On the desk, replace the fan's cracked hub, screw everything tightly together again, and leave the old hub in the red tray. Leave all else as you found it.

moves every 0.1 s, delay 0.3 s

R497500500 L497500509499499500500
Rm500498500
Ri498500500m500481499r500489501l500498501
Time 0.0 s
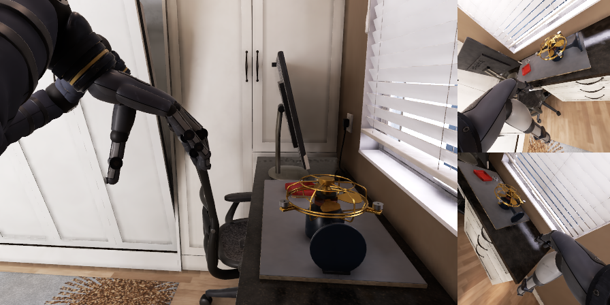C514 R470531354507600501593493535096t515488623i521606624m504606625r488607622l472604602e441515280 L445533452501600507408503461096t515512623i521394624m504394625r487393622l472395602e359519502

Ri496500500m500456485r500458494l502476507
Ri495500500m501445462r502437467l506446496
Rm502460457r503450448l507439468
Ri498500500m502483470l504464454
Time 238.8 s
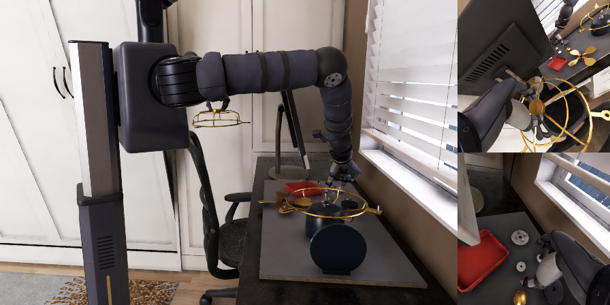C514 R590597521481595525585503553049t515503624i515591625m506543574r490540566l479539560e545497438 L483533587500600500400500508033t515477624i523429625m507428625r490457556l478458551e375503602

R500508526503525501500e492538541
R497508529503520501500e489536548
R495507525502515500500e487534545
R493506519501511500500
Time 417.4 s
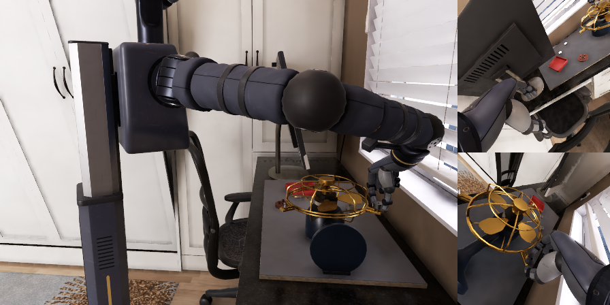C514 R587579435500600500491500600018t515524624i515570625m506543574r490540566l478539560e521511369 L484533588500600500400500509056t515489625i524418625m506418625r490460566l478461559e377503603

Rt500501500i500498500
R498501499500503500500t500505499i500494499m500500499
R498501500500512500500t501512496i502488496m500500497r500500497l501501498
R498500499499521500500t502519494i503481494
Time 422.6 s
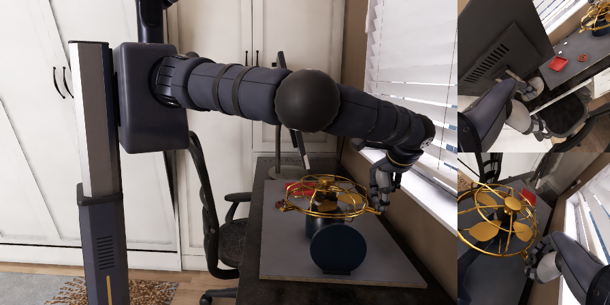C514 R587579434500600500504500600018t515524624i515570625m507544574r490540566l478539560e518511366 L484533588500600500400500509056t515489625i524418625m506418625r490460566l478461559e377503603

hold
Rt501505500i500496500
R499500499
R499500499500501499500t500504500i500496500
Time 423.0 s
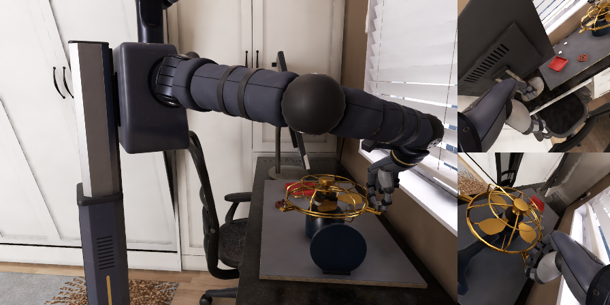C514 R586579435499600500491500600018t515524624i515570625m507544574r490540566l478539560e520512368 L484533588500600500400500509056t515489625i524418625m506418625r490460566l478461559e377503603

Rt500504500i500496500
R498501499500501500500i500496500
R498501499500503500500t500502499i500498499
R498501499500511500500t501508498i501491498m500500498r500500498l500500498
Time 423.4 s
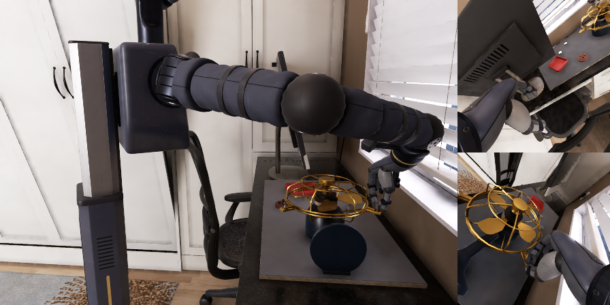C514 R587579435500600500492500600012t515528624i515567625m507544574r490540566l478539560e520512368 L484533588500600500400500509056t515489625i524418625m506418625r490460566l478461559e377503603

R498501499500521500500t501515495i502486495m500500497r500500497l501500497
R498500499500530500500t502516495i502485495m500500497
R498500499500536500500t502510498i501492498m500500497r500500497l501501497
R498500499499537500500t504511497i502490497m500500497r500500497
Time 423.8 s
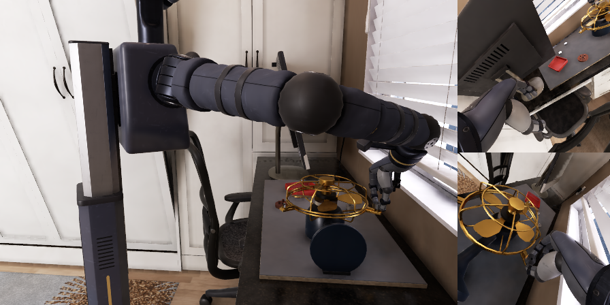C514 R587579435500600500509500600009t514530624i515564625m507544572r490540565l478539558e517511366 L484533588500600500400500509056t515489625i524418625m506418625r490460566l478461559e377503603

R497500499499535499500t504513496i502488496m500500497l501501498
R498500500500533499500t503515495i502486495m500500497r500500497l500500498
R498501500500533500500t504517495i503483495m500500497l500500498
R497500500500533500500t504518494i503484495m500500497r500501497l500500498
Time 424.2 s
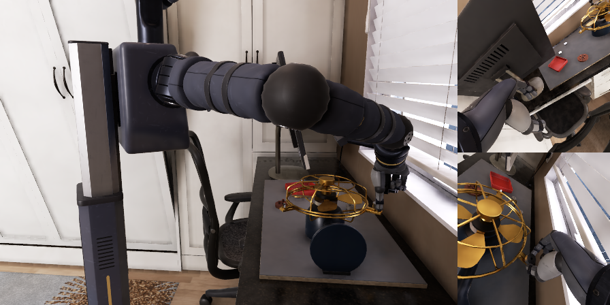C514 R587579434499600499553501585009t514530624i515564625m507544569r490540562l479540555e512509361 L484533588500600500400500509056t515489625i524418625m506418625r490460566l478461559e377503603

R497500501500533500500m500500497r500501497l500501498
R498500501500536499500
R498500501500541499500
R499500501499544500500m500501499r500501499l500501499e539511532
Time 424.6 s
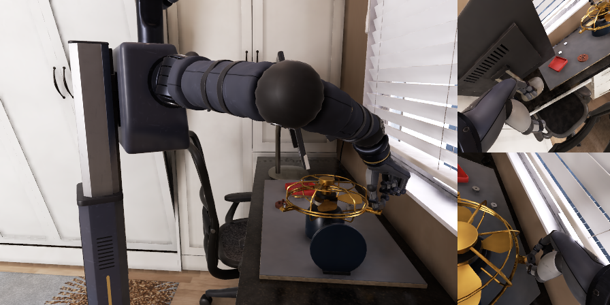C514 R587579434499600500590501544008t514531624i516564625m507544565r490541558l479540552e510508360 L484533588500600500400500509056t515489625i524418625m506418625r490460566l478461559e377503603

R500500501499547500500
R500500501499549500500
R500500501499550500500t506519494i501486495r500502499
R500500501499550500500
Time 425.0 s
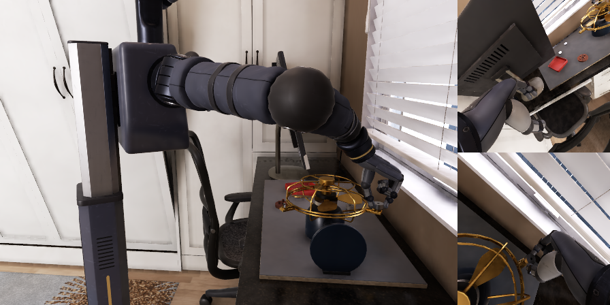C514 R586579434499600501599501490008t514530624i516563625m507545563r490542557l478541551e515510363 L484533588500600500400500509056t515489625i524418625m506418625r490460566l478461559e377503603

R500500501499550500500e539515555
R500500501499547500500
R500499501499538500500
R500500500500527501500
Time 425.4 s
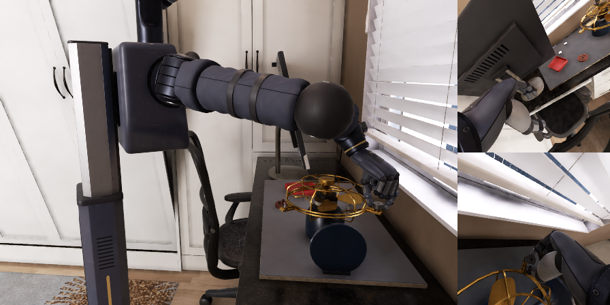C514 R586579434500600501566500425009t513530624i515562624m507545563r490543556l478542551e527515376 L484533588500600500400500509056t515489625i524418625m506418625r490460566l478461559e377503603

R501500500500514501500
Rt508519494
hold
hold
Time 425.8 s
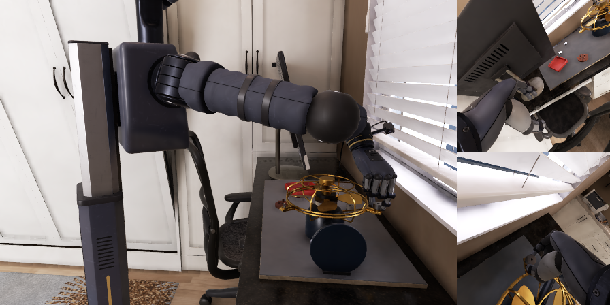C514 R586579435500600500522500402009t513530624i515563624m507545563r490543556l478542551e534519388 L484533588500600500400500509056t515489625i524418625m506418625r490460566l478461559e377503603

Rt505513496i501491497
R501500499500498500500t501503499i500498499
R501500499500489500500t500499500i500501500
R501500499500478500500t500498500i500502500
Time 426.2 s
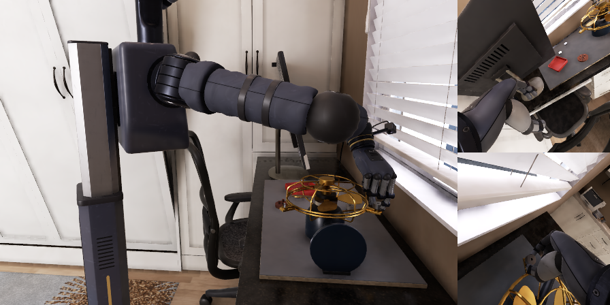C514 R586579435500600500521500402009t513530624i515563624m507545563r490543556l478542551e535519388 L484533588500600500400500509056t515489625i524418625m506418625r490460566l478461559e377503603

R500500499500465500500t501497500i500503500
R498500499500455500500e493492487
R497500499500451500500t500498500i500501500
R497500499500451500500t501498500i500501500m500499504r500499502l500499501
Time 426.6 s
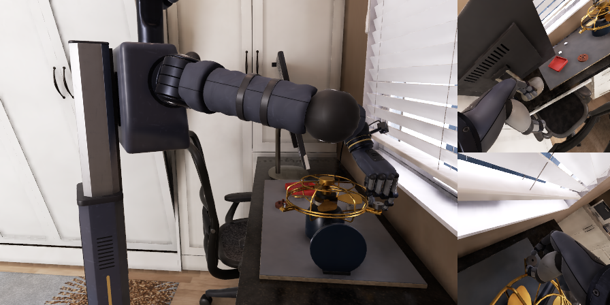C514 R587579435500600500544500410013t512527624i515565625m507545563r490543556l478542551e533518385 L484533588500600500400500509056t515489625i524418625m506418625r490460566l478461559e377503603

R498501499500450500500i500502500m500498507r500498506l501498505
R498501498500450501500i500502501m500498508r500498504l500499504
R498501498501452500500t501499501i500502501m499500506r500497504l500499503
R498501499501454500500m499500502r500498504l501498503
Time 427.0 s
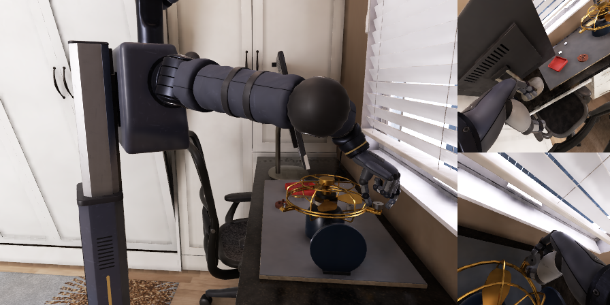C514 R587579435500600500596500472017t514524624i515568625m507544567r490542558l478541552e520512368 L484533588500600500400500509056t515489625i524418625m506418625r490460566l478461559e377503603

R498501498501459500500m500500502l501498503
R499500498501464500500m500500502
R499500499501467500500r500500502l500500501
R499500499501468500500l500501501
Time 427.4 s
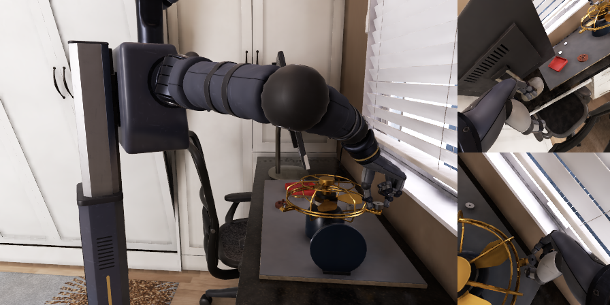C514 R586579435499600499592501539018t515523625i515570626m506543572r490539564l479538557e510509360 L484533588500600500400500509056t515489625i524418625m506418625r490460566l478461559e377503603

R499501499500468500500r500501501e525505518
R499501500500468499500r500501501l500501501
R499499500500466499500l500500501
R497500500500462500500
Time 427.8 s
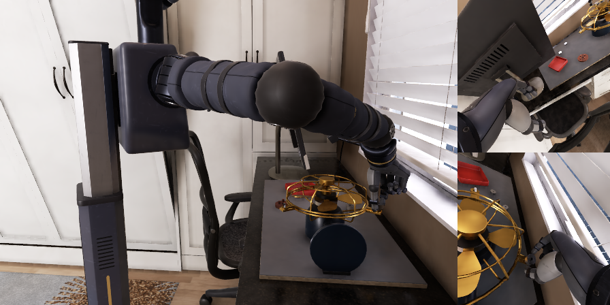C514 R587579434499600500563501578018t515523625i515570626m506543574r490540565l479539559e510508360 L484533588500600500400500509056t515489625i524418625m506418625r490460566l478461559e377503603

R497500500501462500500
R497501500501467500500
R498501500500475500500
R497501500500487500500
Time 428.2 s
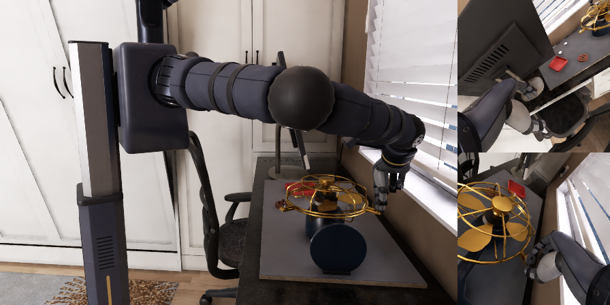C514 R587579434500600500514500599018t515523625i515570626m506543574r490540566l479539559e516511365 L484533588500600500400500509056t515489625i524418625m506418625r490460566l478461559e377503603

hold
R498500498
hold
Rt501506500i500494500
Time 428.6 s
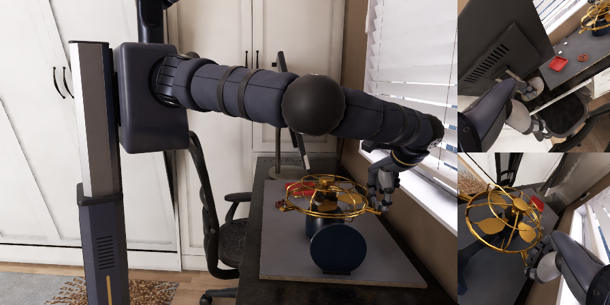C514 R587579435500600501491499600018t515523625i515570626m506543574r490540566l479539559e520512368 L484533588500600500400500509056t515489625i524418625m506418625r490460566l478461559e377503603

hold
Rt500506500i500494500
R498500499499501500500t500504499i500496499
Rt500509497i501490497m500500499r500500498l500501498
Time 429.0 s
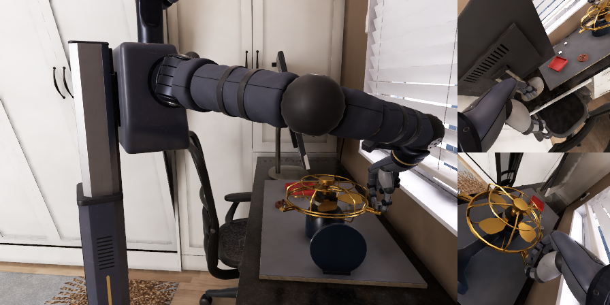C514 R587579434500600501491499600014t515526625i515568626m506543574r490540566l479539559e520512368 L484533588500600500400500509056t515489625i524418625m506418625r490460566l478461559e377503603

R499501499500501500500t501516495i502483495m500500497r500500497l501500497
R499501499500504500500t501518494i503481493l501501497
R498500499500513499500t501518494i503480493m500500497r500500497l501501498
R498500499500524499500t501519494m500500497r500500497l500500498
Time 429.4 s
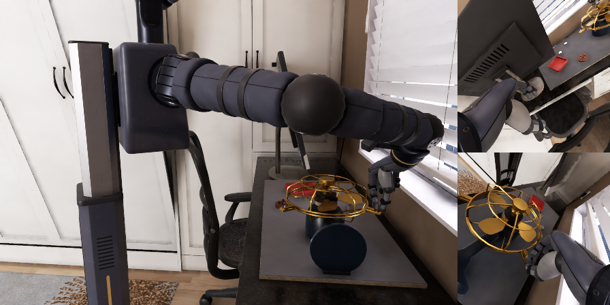C514 R587579434499600500492500600008t515531624i515564625m506543572r491540564l479539558e520512368 L484533588500600500400500509056t515489625i524418625m506418625r490460566l478461559e377503603

R499500498500533500500t502519494m500500497l500500498
R499500498500538500500t503519494m500500497r499500497l500500498
R499500499500537499500
R499500499500535499500m500500497r500501497l500501498
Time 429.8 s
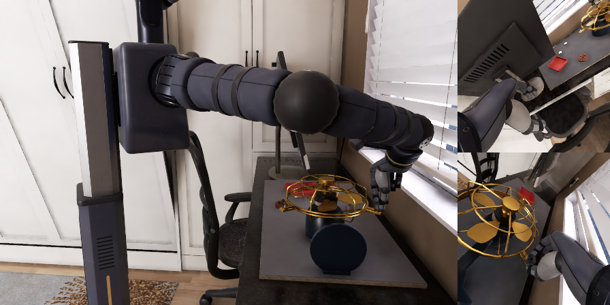C514 R587579434499600500525501597007t514531624i515563625m506543569r491540561l479540555e515511364 L484533588500600500400500509056t515489625i524418625m506418625r490460566l478461559e377503603

R499501499500533500500t503518494i503483494m500500497l500501498
R499501499500533500500
R498500499500533500500i503484495m500501498r500501498l500501499
R499500499500534500500
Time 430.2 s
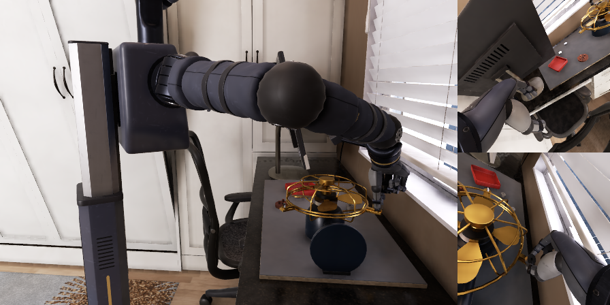C514 R587579434500600500566500575007t515531624i515563625m507543566r490541558l479541553e510509360 L484533588500600500400500509056t515489625i524418625m506418625r490460566l478461559e377503603

R499501500500537499500
R499500500500542499500i502483494m500501499r499502499
R500500500500546500500
R500501500499548500500
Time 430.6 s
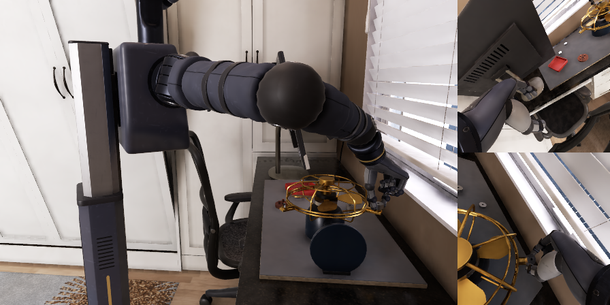C514 R587579434499600500594501534008t515531624i516563625m507544563r490542556l478542551e510509360 L484533588500600500400500509056t515489625i524418625m506418625r490460566l478461559e377503603

R500500500499549500500t504518495i502485495
R500500500499550500500
R500500499500550500500e540518553
R499500500500550500500i501487496
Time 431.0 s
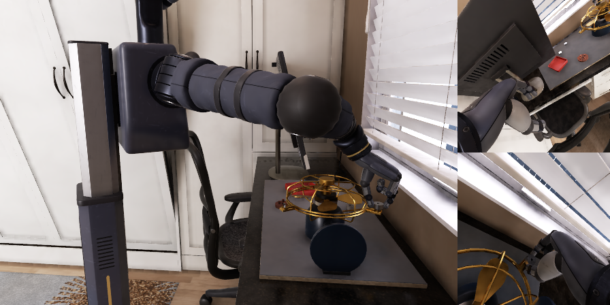C514 R587579434500600500594500466009t514530624i516562625m507545562r490543556l478542551e518513367 L484533588500600500400500509056t515489625i524418625m506418625r490460566l478461559e377503603

R499500500499545501500t506517495i501489497
R499500500499535501500t506516495i501490497
R499500499500522501500t506514496i501491497
R499501499500510500500t506511497i501493498
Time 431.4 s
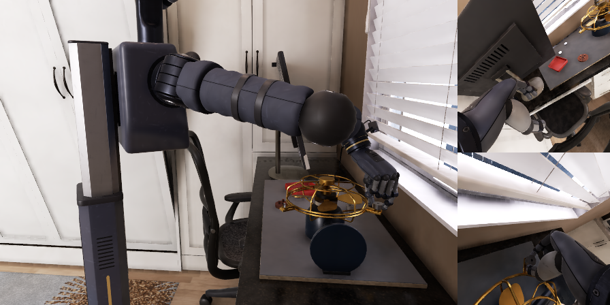C514 R587579434500600500540500409009t513529624i515562625m507545562r490543556l478542551e532520384 L484533588500600500400500509056t515489625i524418625m506418625r490460566l478461559e377503603

Rt506510498i501493498
hold
Rt506513497i501492498
Rt502507499i500496499
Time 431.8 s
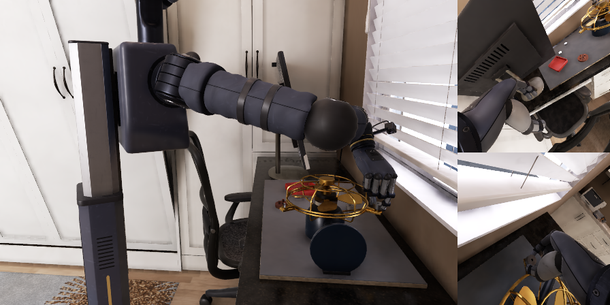C514 R586579434501600500521499402009t514529624i515563625m507545562r490543556l478542551e534522388 L484533588500600500400500509056t515489625i524418625m506418625r490460566l478461559e377503603

Rt499500500i500501500
R500501499501494501500t499498500i500501500e509498515
R499501499501484501500t500497500i500503500
R498501499500471501500t500497500i500504500
R498501499500459500500t501496500i500505500m500500502r500499502l500499501
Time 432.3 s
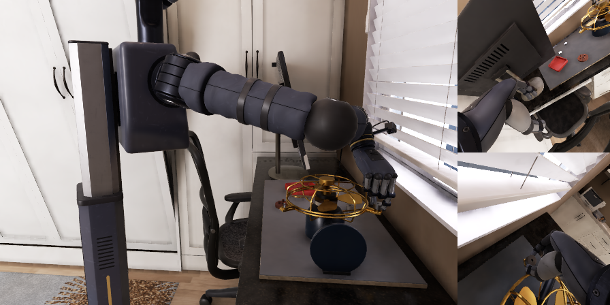C514 R587579434500600500525500403012t514527625i515564625m507545562r490543556l478542551e534521388 L484533588500600500400500509056t515489625i524418625m506418625r490460566l478461559e377503603

R498500499500453500500i500504500m500499506r501496503l500500503
R498500499500451500500r500499505l500499504
R498501499500450500500t501500500m500500506r500499503e485491481
R498501499501450500500m500500506r500501505l501497504
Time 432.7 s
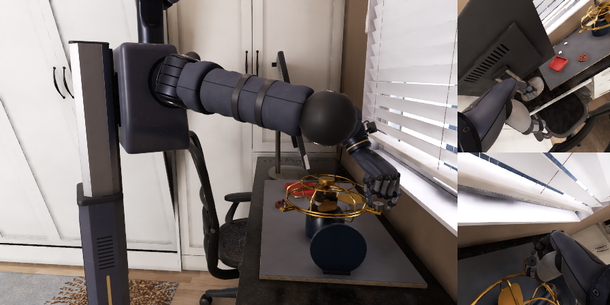C514 R587579434500600500566500425018t514524625i515569625m507545563r490542557l478541552e530519381 L484533588500600500400500509056t515489625i524418625m506418625r490460566l478461559e377503603

R498500499501451500500m500499505l501498503
R498501499501452500500r500501503l501499503
R498501499501456500500m500500502r500500502
R499501498501462500500
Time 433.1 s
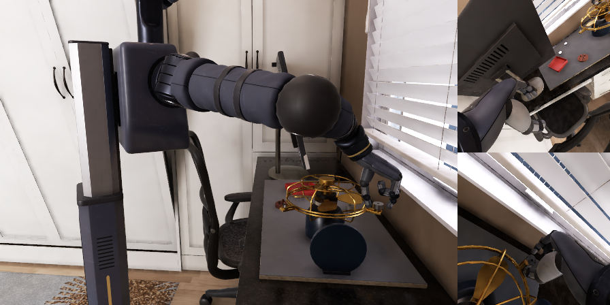C514 R587579435499600499600501499019t515523625i515570625m507544572r490541563l478539557e515512364 L484533588500600500400500509056t515489625i524418625m506418625r490460566l478461559e377503603

R499501498501466500500r500499501l500500501
R499500499501467500500r500499501
R499500499501468500500
R499500499500468499500
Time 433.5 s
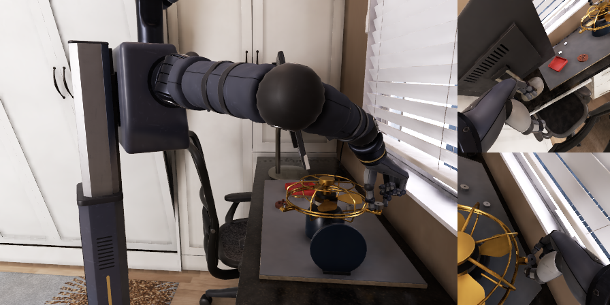C514 R587579434499600499586501551019t515523625i515570625m507544574r490541565l479539559e510509360 L484533588500600500400500509056t515489625i524418625m506418625r490460566l478461559e377503603

R498501500500466499500
R497501500500462500500e533513527
R498500500501460500500
R499499501501464500500
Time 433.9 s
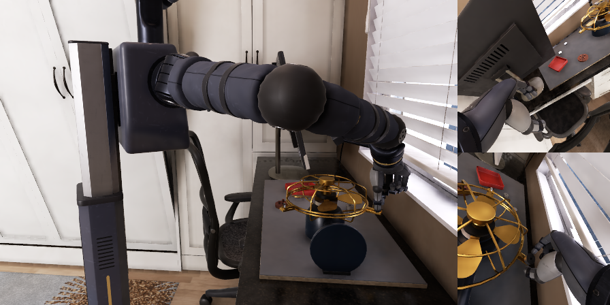C514 R587579434500600499552501585019t515523625i515570625m507544574r490540566l479539560e511509360 L484533588500600500400500509056t515489625i524418625m506418625r490460566l478461559e377503603

R497501501500472500500
R497500500500484500500
R498500499500494500500
hold
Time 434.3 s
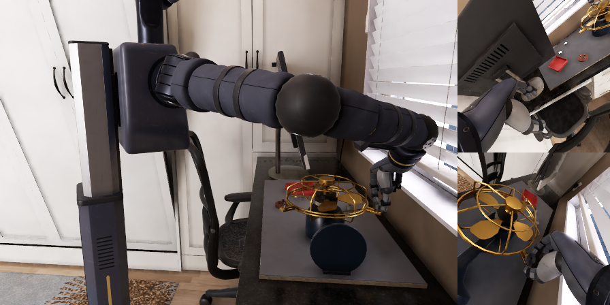C514 R587579435500600500496500600019t515523625i515570625m507544574r490540566l479539560e519513368 L484533588500600500400500509056t515489625i524418625m506418625r490460566l478461559e377503603

hold
R498501499t500505500i500496500
R497501500500501500500t500506500i500495500
Rt500506500i500495500
R498501499500501499500t500502500i500499500
